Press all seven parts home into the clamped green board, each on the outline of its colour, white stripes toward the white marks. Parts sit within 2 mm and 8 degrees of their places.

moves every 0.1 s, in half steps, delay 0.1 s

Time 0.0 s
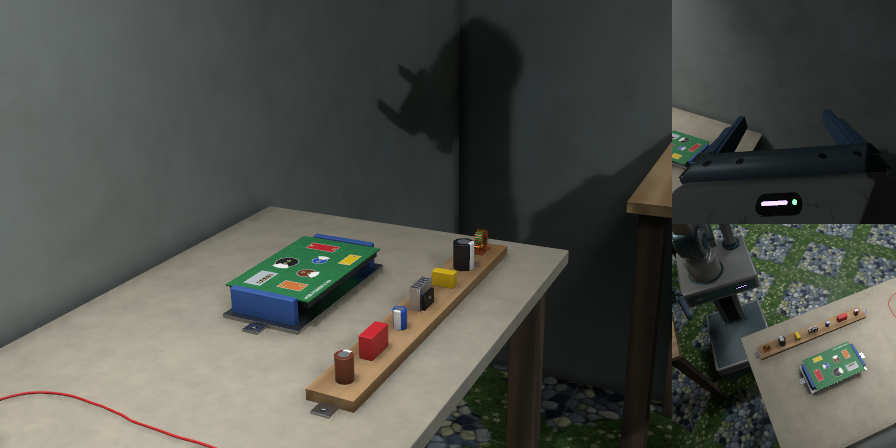C520 R572520598407507536532471590110e661458520

hold
R497504495499496499500
R494512486497492495500
R484526470494484489500
R473538452492476485500
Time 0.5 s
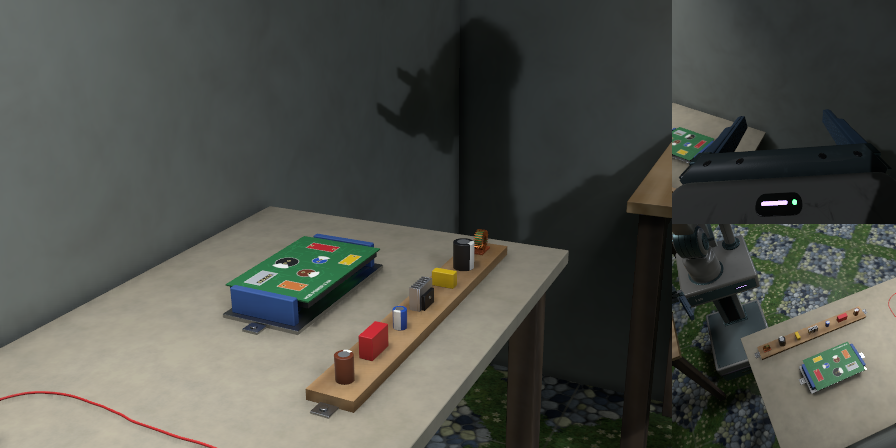C520 R571523595405512529525472593110e661458520

R467546441492472482500
R465550434490470481500
R465550431492470482500
R465550428492468482500
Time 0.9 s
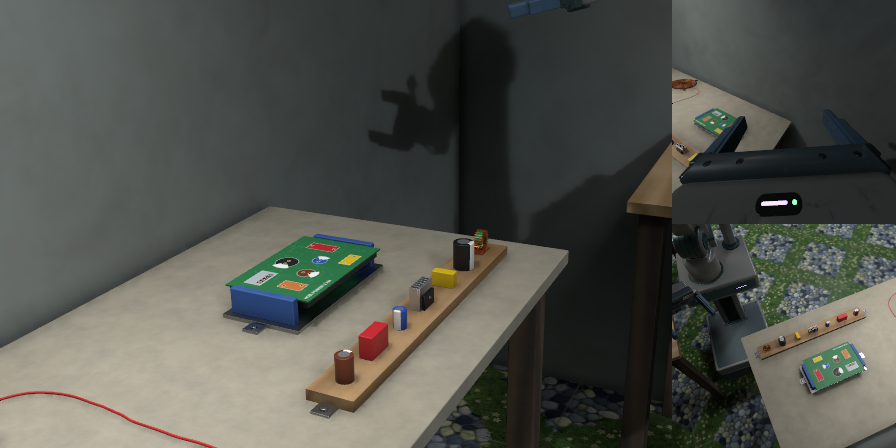C520 R564532583404524510504476597110e658459522

R465550428493468481500
R468550431495468482500
R468548431496468483500
R466550433496468483500
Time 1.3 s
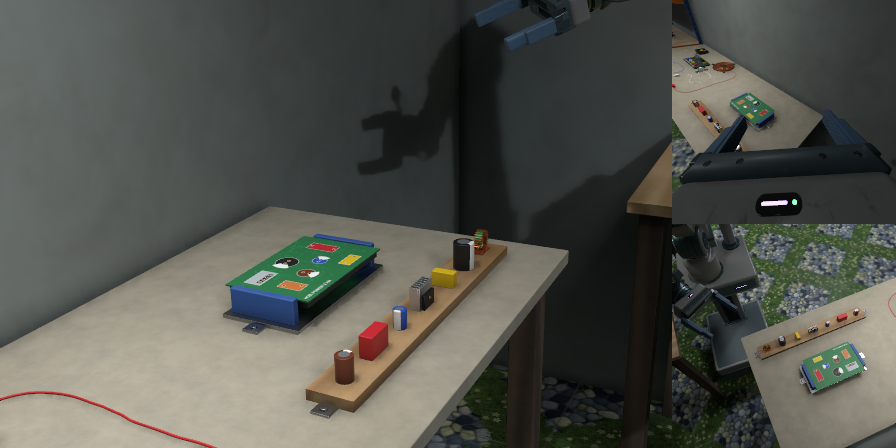C520 R555545566409539483475482595110e650460529

R468548431496468483500
R469548432498468485500
R469548432500468484500
R469548432500468484500
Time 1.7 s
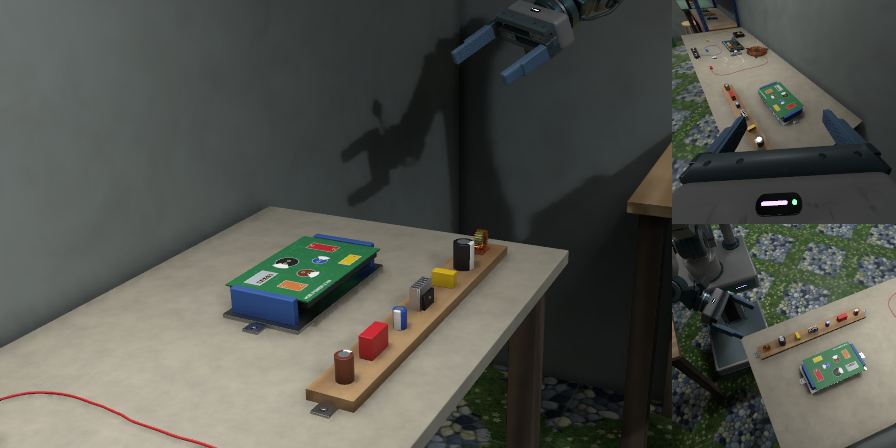C520 R548555551422549462450488586110e641462534

R469548432499466486500
R471548434501466487460
R471548434501466487460
R471546434502466489460
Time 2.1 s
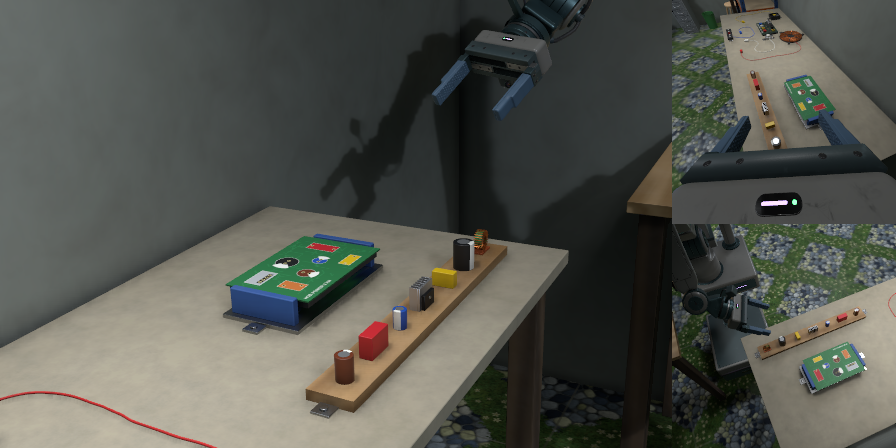C520 R541566536439556444429494570070e628468539

R471546434504466490465
R471546437504468490500
R472546438505468491500
R472548438507466493500
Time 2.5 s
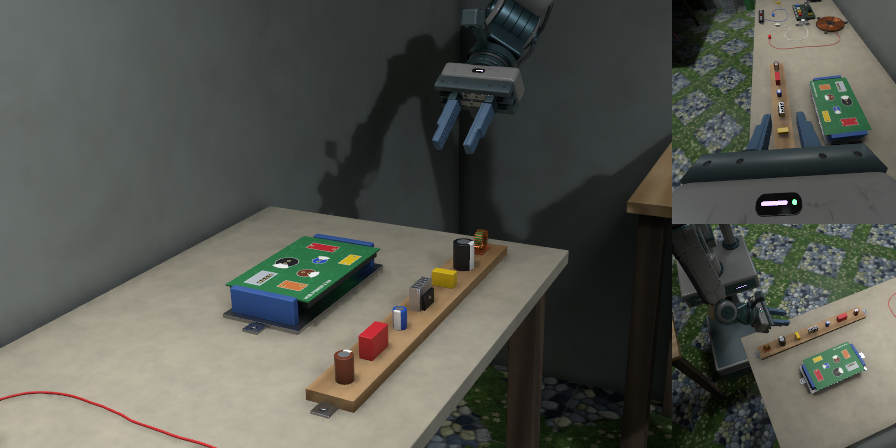C520 R535576521460562433414498550035e615475541

R471548437505466494500
R471546437505466494500
R471546439507466495500
R471546439507466495500
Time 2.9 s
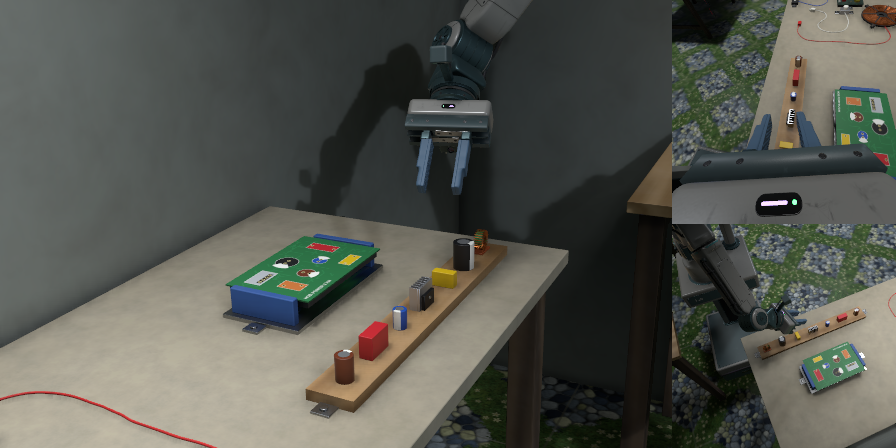C520 R528587508481567428403500526035e600485539

R471546439505466497500
R470546441507466498500
R470546441507466501500
R470546441507466501500
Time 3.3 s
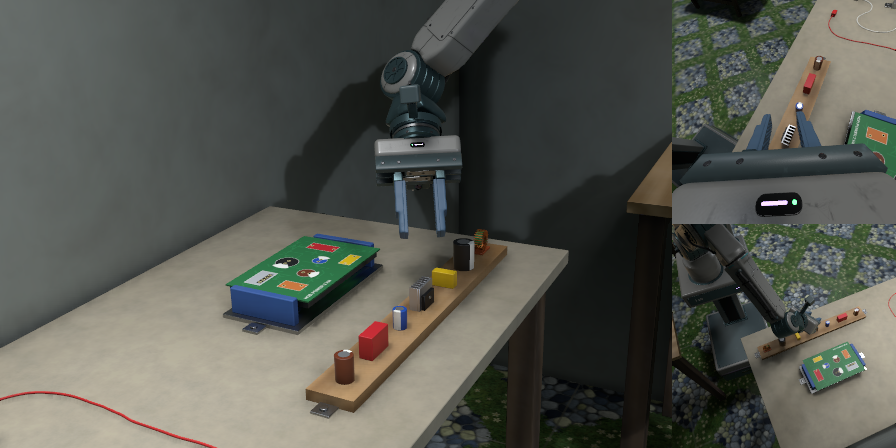C520 R522597494501570429400501500035e587497532

R471546445509466502500
R473544449507466504500
R478534459506472502500
R486524474503480503500
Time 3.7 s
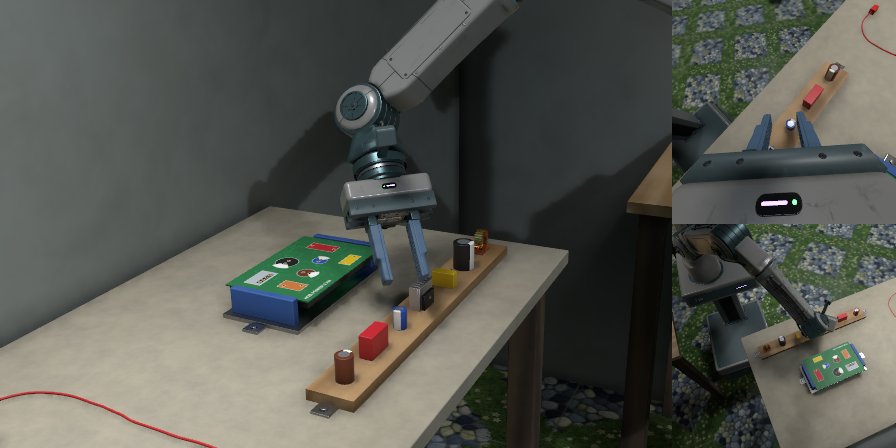C520 R516607483517574435403501475035e577511524

R492512488503490503500
R498504496501496501500
hold
hold
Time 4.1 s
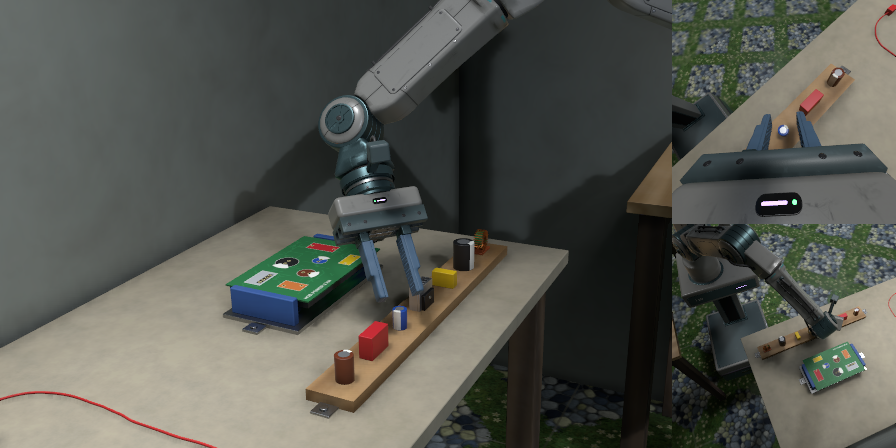C520 R515608481520575437405500470035e576514522

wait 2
R502512507
R504526511
R503530508
R501526501
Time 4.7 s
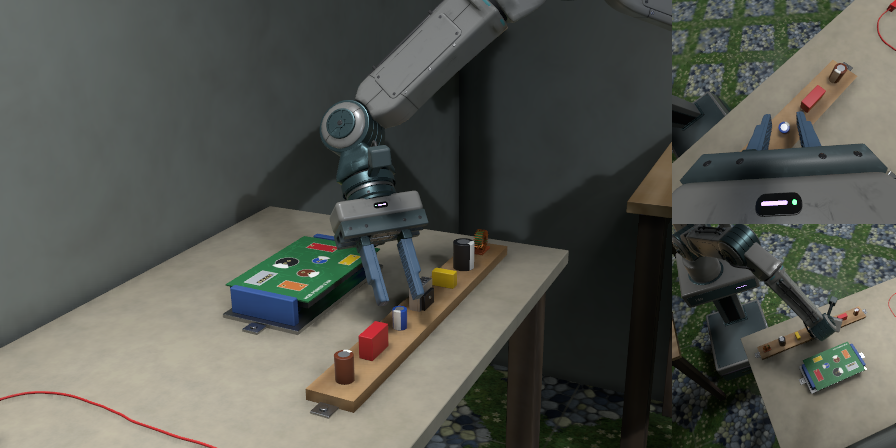C520 R515612483520575437405500470035e575516523

R500524500
R500524500499500501500
R500516500
hold
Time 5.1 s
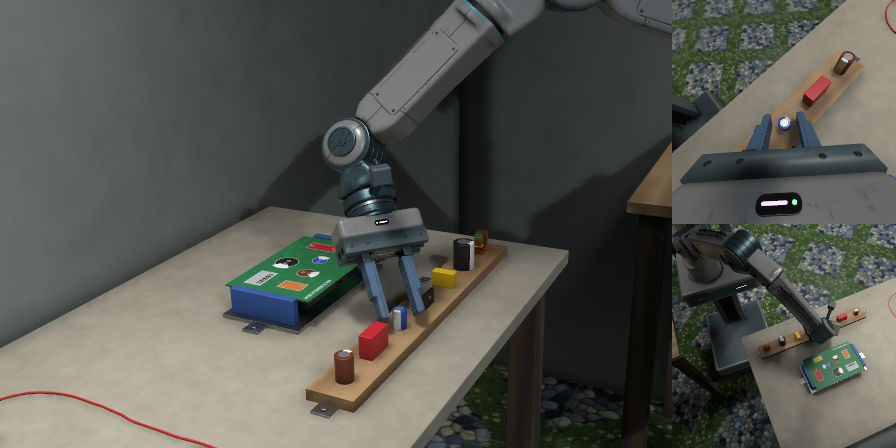C520 R515617483519575437405500470035e574519523

hold
R500500500500500500465
hold
hold
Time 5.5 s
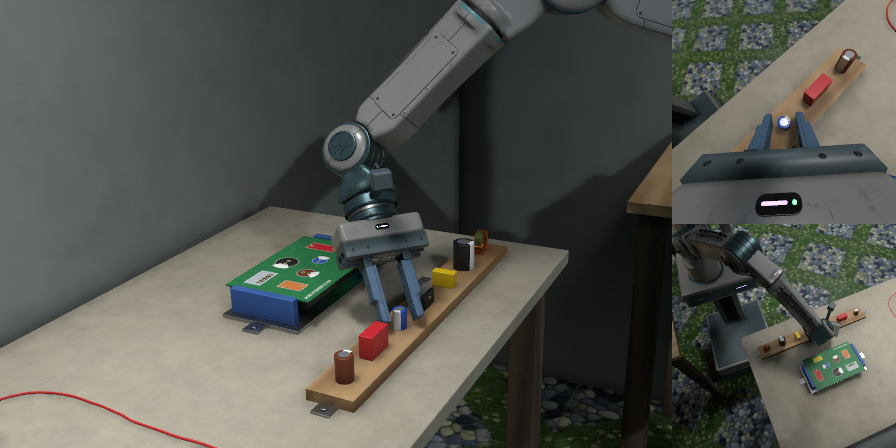C520 R515617483519575437405499470017e574519523

hold
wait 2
R500488500
R500474500500502500500
R499454501500506500500
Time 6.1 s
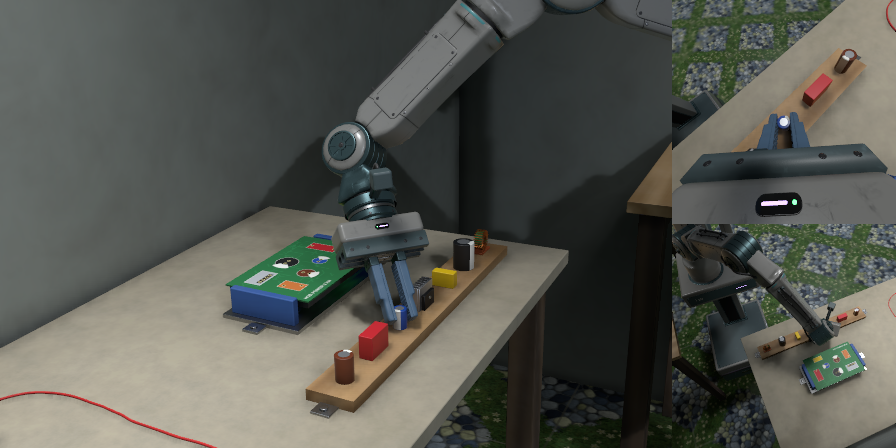C520 R515617483519575437404500470016e574519523

R497442503500514500500
R492444506500524500500
R488458511500532500500
R484476515500536500500
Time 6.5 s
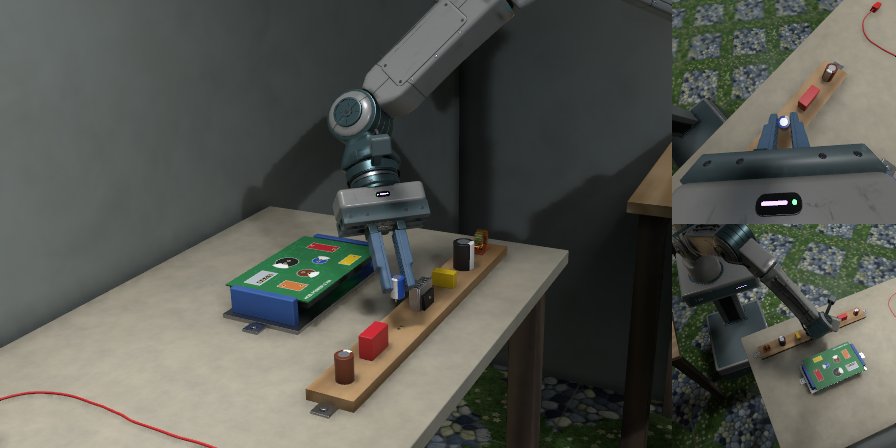C520 R514604484510575435401499484016e580507525

R483492517500538500500
R484498515500538500500
R484500515500538500500
R483500517500538500500e514478499
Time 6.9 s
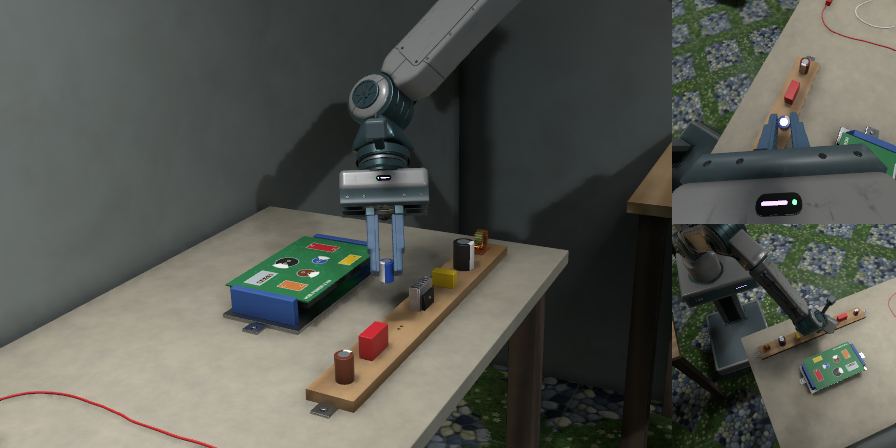C520 R510603487492575434401500512016e583501527

R484500518500538500500
R483500517500538500500
R484500518500538500500
R484500518501538501500
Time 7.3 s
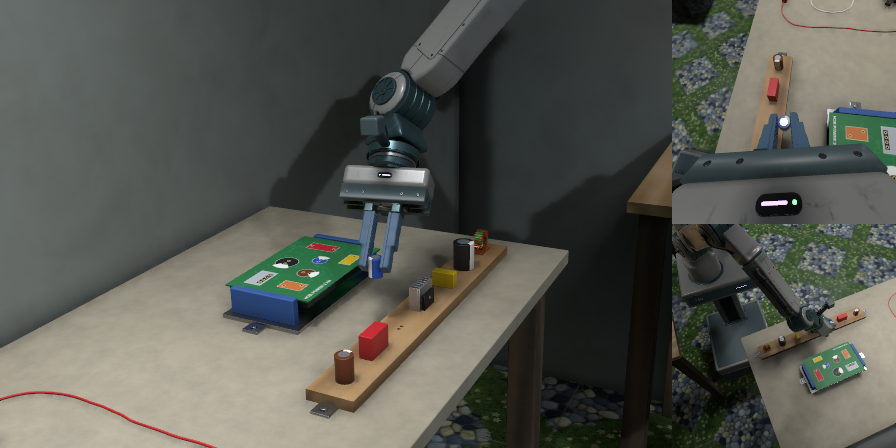C520 R506603491473575439408500540016e586497527

R484500518501538501500
R486500519500538500500
R486500519500536500500
R486500519500536500500
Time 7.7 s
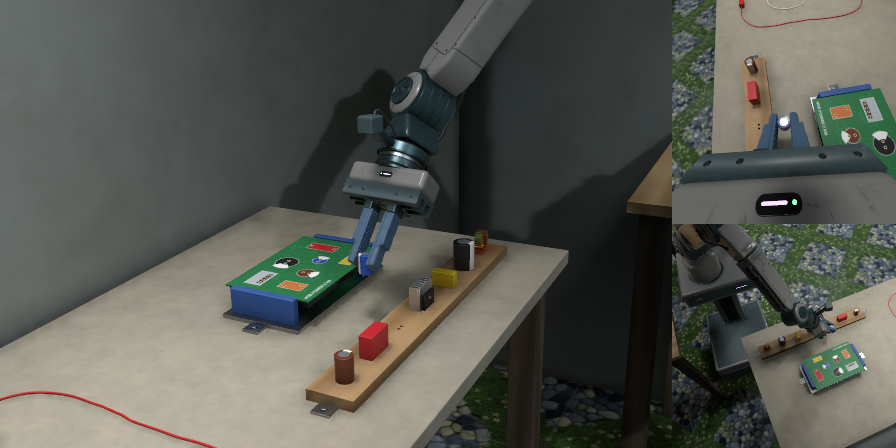C520 R503603495457575449424500565016e589494528

R486498519500538500500
R484498521500538500500
R484498521501538501500
R486500522500538500500e503494487
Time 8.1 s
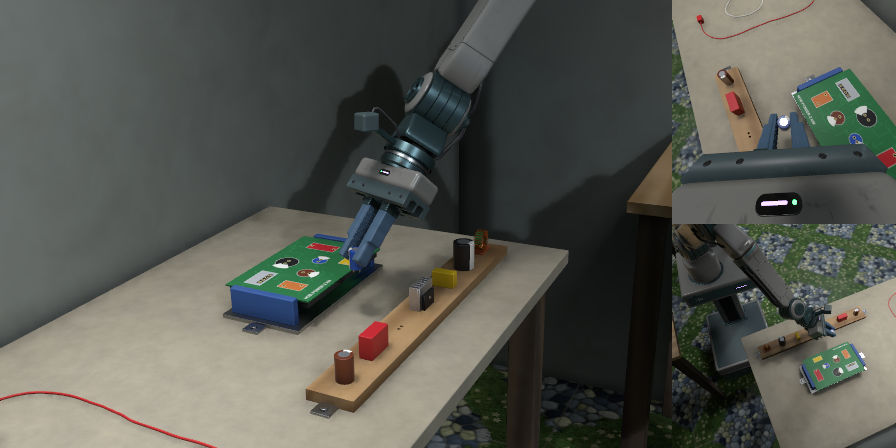C520 R500603499446575461442500582016e590493530

R489500522500538500500
R487500521500538500500
R486498522500540500500
R484498524501540501500
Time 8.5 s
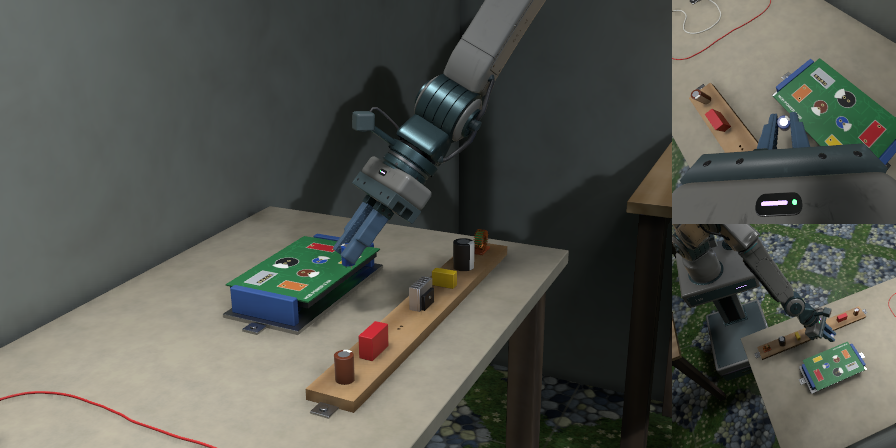C520 R497603504437575480471501596016e591491517

R486496522501538501500
R487498523500538500500
R489498525500540500500e502514416
R490498523500540500500e502520413
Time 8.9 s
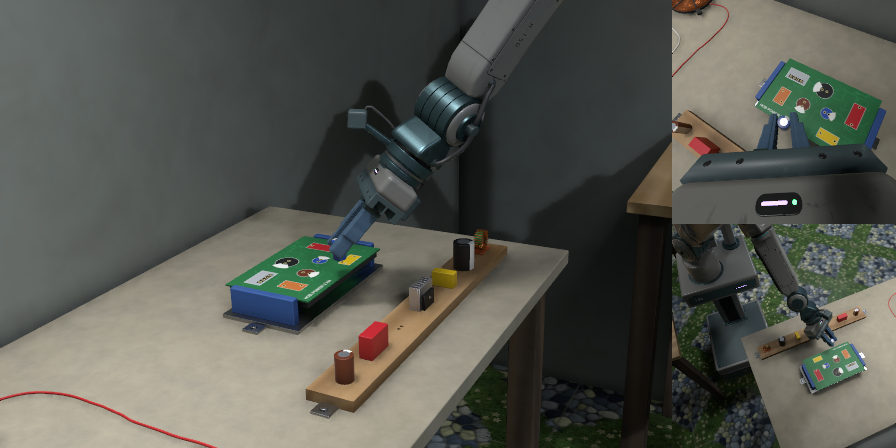C520 R495603509434575499499501600016e591492500

R490500520501538501500e501524423
R490500523501538501500e502526438
R491500522500538500500
R493500520500538500500
